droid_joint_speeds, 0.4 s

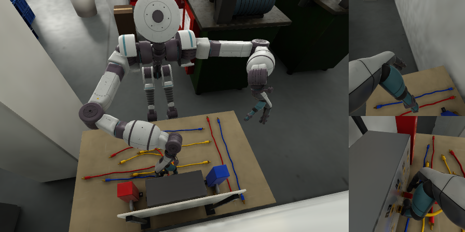R joints 116 28 -94 94 -121 94 -6, 837 -55 65, 46 30 -84, -5 -93 -36, 14, tips 23 33 134, 26 80 135, 9 54 82. L joints 122 82 -76 120 -108 94 -41, 662 472 281, 48 -37 -79, -1 -91 42, 119, tips 22 14 152, 30 -130 154, 6 -130 154. Torso joints 391. Base. Camera 1072 -99 1069, -54 13 -83, 19 98 3

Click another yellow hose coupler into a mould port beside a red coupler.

[0.00, 0.00, 0.00, 0.00, 0.00, 0.00, 0.00, 0.87, 0.001, 0.009, -0.002, 0.002, -0.003, 0.000, 0.000, 0.000, 0.015, 0.00, 0.00, 0.00, 0.00, 0.00, 0.00, 0.00, 0.00, 0.000, 0.000, 0.000, 0.000, 0.000, 0.000, 0.000, 0.000, 0.000, 0.000, 0.000, 0.000, 0.000]
